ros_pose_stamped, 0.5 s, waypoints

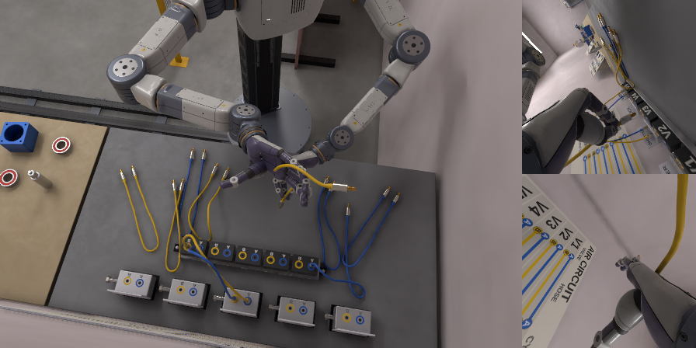R 728 -298 475, 72 -60 36, 58 80 17, 96, tips 15 -36 107, 21 129 108, 4 130 109, -13 130 105, -30 124 84. L 630 -195 135, 76 -61 -21, 64 77 5, 0, tips 15 -36 125, 23 -45 124, 7 -51 126, -10 -41 61, -22 -40 56. Base. Camera 962 -377 1184, -36 12 -92, 34 94 -1
right_pose: {position: {x: 0.7283, y: -0.2983, z: 0.4753}, orientation: {x: 0.243, y: 0.513, z: -0.207, w: 0.797}}
right_gripper: {position: 0.0960}
right_thumb: {thumb_x: 0.0151, thumb_y: -0.0359, thumb_z: 0.1074}
right_index: {index_x: 0.0213, index_y: 0.1289, index_z: 0.1079}
right_middle: {middle_x: 0.0043, middle_y: 0.1295, middle_z: 0.1092}
right_ring: {ring_x: -0.0125, ring_y: 0.1299, ring_z: 0.1048}
right_little: {little_x: -0.0304, little_y: 0.1241, little_z: 0.0843}
left_pose: {position: {x: 0.6296, y: -0.1953, z: 0.1354}, orientation: {x: 0.277, y: 0.727, z: -0.195, w: 0.597}}
left_gripper: {position: 0.0000}
left_thumb: {thumb_x: 0.0149, thumb_y: -0.0361, thumb_z: 0.1246}
left_index: {index_x: 0.0230, index_y: -0.0447, index_z: 0.1238}
left_middle: {middle_x: 0.0065, middle_y: -0.0506, middle_z: 0.1258}
left_ring: {ring_x: -0.0095, ring_y: -0.0410, ring_z: 0.0614}
left_little: {little_x: -0.0216, little_y: -0.0398, little_z: 0.0556}
base: {forward: 0.0000, left: 0.0000, turn_left: 0.000}

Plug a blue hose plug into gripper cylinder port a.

right_pose: {position: {x: 0.7294, y: -0.2996, z: 0.4894}, orientation: {x: 0.243, y: 0.514, z: -0.207, w: 0.796}}
right_thumb: {thumb_x: 0.0151, thumb_y: -0.0360, thumb_z: 0.1074}
right_index: {index_x: 0.0210, index_y: 0.1298, index_z: 0.1072}
right_little: {little_x: -0.0302, little_y: 0.1244, little_z: 0.0841}
left_pose: {position: {x: 0.6294, y: -0.1954, z: 0.1358}, orientation: {x: 0.279, y: 0.729, z: -0.197, w: 0.594}}
left_thumb: {thumb_x: 0.0155, thumb_y: -0.0453, thumb_z: 0.1216}
left_index: {index_x: 0.0219, index_y: -0.0424, index_z: 0.1224}
left_middle: {middle_x: 0.0059, middle_y: -0.0451, middle_z: 0.1229}
left_ring: {ring_x: -0.0096, ring_y: -0.0411, ring_z: 0.0605}
left_little: {little_x: -0.0213, little_y: -0.0402, little_z: 0.0551}
